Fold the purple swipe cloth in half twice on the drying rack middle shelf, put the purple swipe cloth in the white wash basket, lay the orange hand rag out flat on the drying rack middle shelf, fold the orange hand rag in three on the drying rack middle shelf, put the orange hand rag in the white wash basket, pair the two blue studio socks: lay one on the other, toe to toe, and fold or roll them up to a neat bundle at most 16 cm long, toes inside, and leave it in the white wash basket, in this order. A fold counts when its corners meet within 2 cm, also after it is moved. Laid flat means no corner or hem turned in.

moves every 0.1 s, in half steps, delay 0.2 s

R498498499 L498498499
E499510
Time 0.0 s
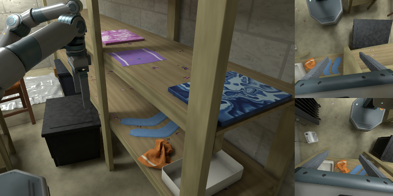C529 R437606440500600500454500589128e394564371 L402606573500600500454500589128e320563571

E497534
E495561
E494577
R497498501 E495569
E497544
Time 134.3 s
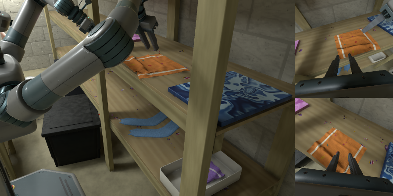C529 R505577509532583546582500442036e474541396 L456577532571567521529500404037e352525582

hold
hold
hold
R496498500
hold
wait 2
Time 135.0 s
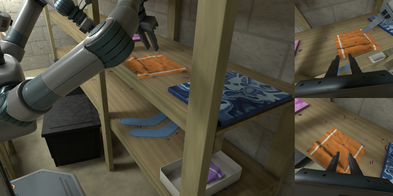C529 R504577509532583546582500442036e474541396 L456577532571567521529500404037e352525582

R498498499
hold
R495512484497500501486 L511510506501502498485
R489534456495500502500 L536532514501506494500
R484556431494500503487 L558554523501510489474
R482566417493500505500 L569564527503514486500
R482566421493500505492e501536433 L564562524503514486492
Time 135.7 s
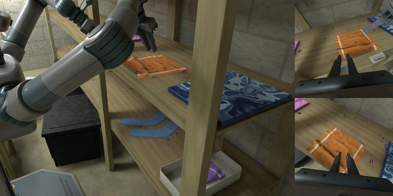C529 R503580506532584545582500442022e474542394 L458579533572566521528500404022e354527583

R484560435e499532445 L551556520504510488500
R486552457496500503500 L533550515502506492500
R490544477 L516544508
R494538490 L507538504
R496536498 L501536503
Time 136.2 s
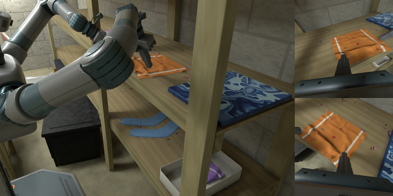C529 R501594491530586542582500442000e474550379 L471593538579559516520500402000e362538590

R498528499 L497528501
R497516501
R502504496
R511502488 L493504501
R520502479 L491504500e496496500
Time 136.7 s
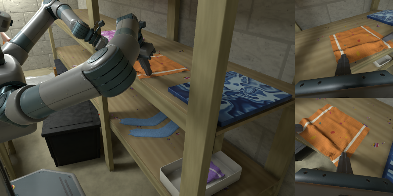C529 R500601490529586541582500442000e475554378 L472600539580558515519499402000e365543592

R525502474 L488504501
R524490483
R521466499
R518446523e498470535
R510442546e499460554
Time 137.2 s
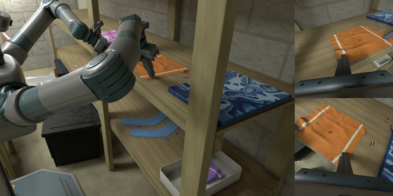C529 R504601486529586541582500442000e475556375 L471600538580558515519499402000e364542592

R509454570498496499500e505460573
R508474594501494498500e512468590
R505488613501492498500
R503496623503492499500
R503498628503492499500
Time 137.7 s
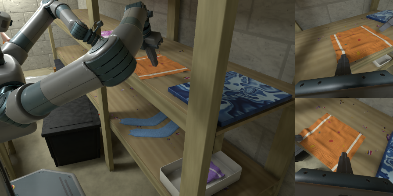C529 R508591497528587541583500444000e476549387 L471600539580558515519499402000e364542591

R503500628504492497500
R503502628504492497500
R503502628502492496500e501498620
R503500628504490497500e497502623
R503500628504492497500
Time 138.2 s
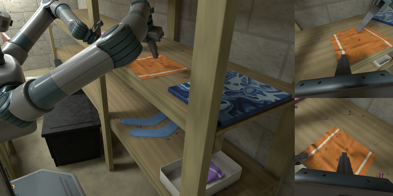C529 R509591524526586544586500449000e479546412 L471600539580558515519499402000e364542591

R503502625504492497500
R504504619504492497500
R501512598504492497500
R500524565
R500536534501498498500
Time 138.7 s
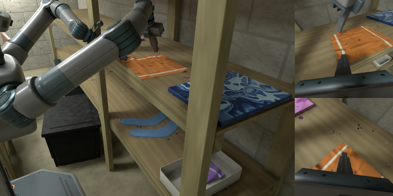C529 R510592552523585546589500455000e477548438 L471600539580558515519499402000e364542591

R501544512
R504540505
R514524507
R519504515
R518496525
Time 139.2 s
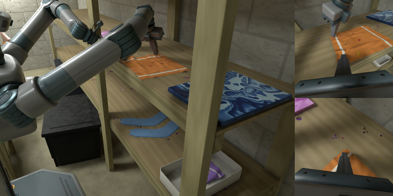C529 R511600561523585547590500457000e477553446 L471600539580558515519499402000e363542591

R514494534
R512494538
R511494540
R511496540
R510502532 L496500498
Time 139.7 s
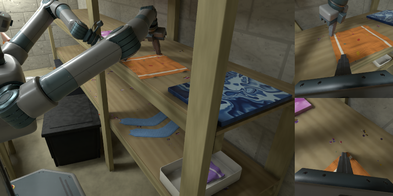C529 R515600567523585547590500457000e476555454 L471600539580558515519499402000e363542591

R507506522 L496492498
R503506511 L497482494
L496466487
R499488497 L496456473
R499462493 L499450459
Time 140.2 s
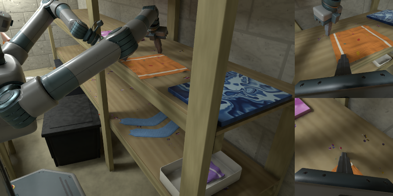C529 R517601574523585547590500457000e473558462 L471599539580558515519499402000e363541591

R503446477503506499510 L507454447500498500510
R511444452503516499508 L518462439500494500508
R524460420504528497503 L531476432500490500513
R534476396505538496500e513454410 L541486429501486498500
R538486383505544496511 L548494428501484498507
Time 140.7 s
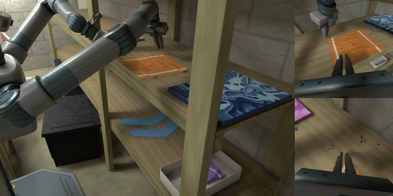C529 R517594571525584547589500454006e473554459 L472590530579559516520499402007e366534584

R539488376505546494500 L550496429501482498500e576482402
R539490376505546496507 L550498429501480498508e573484398
R539490376505546496500 L548498430501480498500
R539492376505546496508 L548498430501482498508
R539492376505546496500 L549498431501482498500
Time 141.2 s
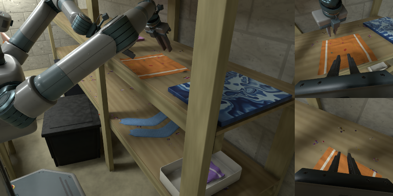C529 R526590546542581540570499428028e475544437 L482588515577558526532500405028e381529563

R530492398503538495500 L540496444501486498500
R515494440501524498500 L522498466
R504496479
hold
hold
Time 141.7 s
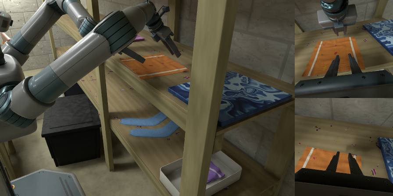C529 R534589522555579528545500411036e474539422 L492588501573558536544500410036e393529544

hold
R498518499500502500500 L497518501
R499538502 L495538504500502500500
R498552504500504500500 L494552508500504500500
R500550504 L495550509e511518514
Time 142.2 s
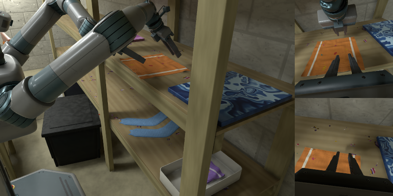C529 R534589522555579527544500410036e474539422 L492589501574557536544500410036e393530544

R498540504 L495542506
R496530500 L495532502
R496518498 L496520500
R497510501500500500490 L496510500498500499490
R495504506e498498512 L495504504
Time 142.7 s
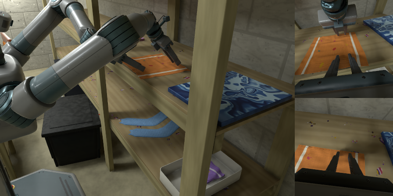C529 R535600523556579526542500409036e476543422 L492599503574557534542500409036e396533545

R494504512498500499490 L494504511500500500490
R492504516 L492504516
R491504518500500500492 L491506518499500502492
R491504518 L490506520
R491504518500500500495 L491504518499500502495
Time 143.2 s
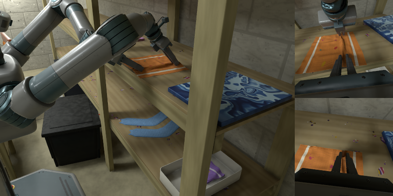C529 R534600524556579526542500409016e476542424 L491600504575556534542500409016e395533547

R493502514
R494500508 L495502509
hold
hold
hold
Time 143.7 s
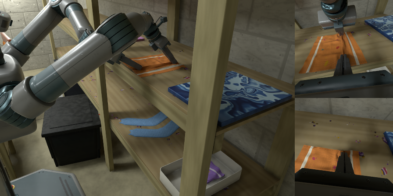C529 R533600526557578526542500409002e475542426 L490600506575556534542499409002e394533549

hold
R494476508 L494478508
R492454516 L490456515
R487436525 L486438522
R481434528 L483436525
R481442533496500498500 L482446531496500498500
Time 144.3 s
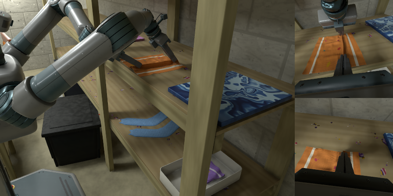C529 R532596528556579526542500409002e475541427 L489596508574557534542500409002e392532550

R480454539491500495500 L481456537493500496500
R477466549488500494500 L476466546488500494500e456496558
R471472555486500493500 L472474553486500493500
R470478559486500493500 L469480556486500493500
R470486559486500493500 L471488557485500494500
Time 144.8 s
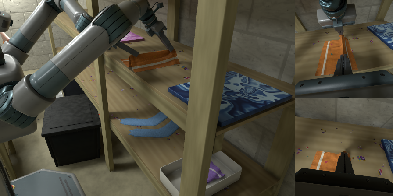C529 R528586536558579522542494409002e470537437 L486586516576557531542494409002e384528558

R471496559486500493500 L471496557485500494500
R471502559484500492500 L471502555485500494500
R472508558484500492500 L471508555486500493500
R471514557484500492500 L471514555486500493500
R472520553487500491500 L473520551486500493500
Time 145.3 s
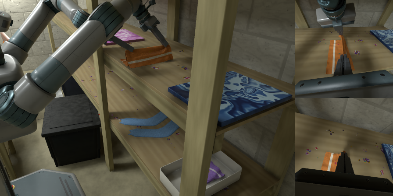C529 R522584550562578512541482411002e462537456 L479584528579556525541482411002e373531574

R475524548488500492500 L475524548486500493500e462536561
R480530544489500494500 L477530540487500495500
R483536536489500494500 L480534535489500494500
R483540532491500495500 L483540529491500495500
R485542528491498495500 L483540527493500496500
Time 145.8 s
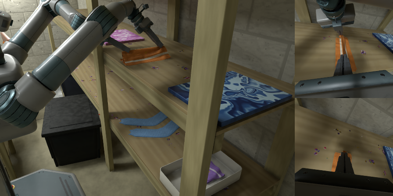C529 R517590561566575505540471413002e455542473 L474589539582554519540470413002e364539588

R490528520 L489528517494500499500
hold
R498502499 L498502499
hold
hold
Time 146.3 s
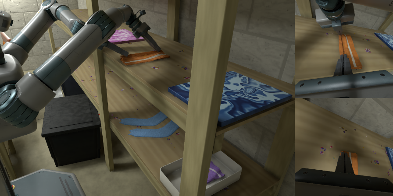C529 R515597566567574501540465415002e452547481 L472596544583554516539465415002e361546596

hold
hold
R502498496
R503498495 L498498495
hold
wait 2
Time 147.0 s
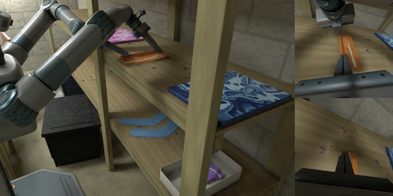C529 R515597566567574501540466415002e452547481 L472596544583554516539465415002e361546596

hold
hold
R499498502500502500510 L497498501501500498510
R496496507500500500520 L495496506501500498520
R492496512500500500500 L492494512
R492490512 L491490513
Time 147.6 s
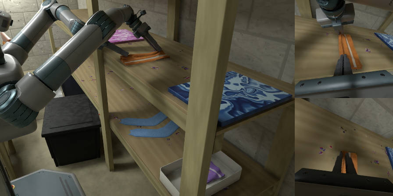C529 R515596566567574501539466415022e452547481 L472596544583553516539465415016e361546596

R489476512504500502500 L491476513504500502500
R489458512507498504500 L488458514509500505504
R486446502509492505500 L476442512514502507500
R481444481506482505503e510456451 L459436506517504511504
R475452453500466504500 L436436498519506515500
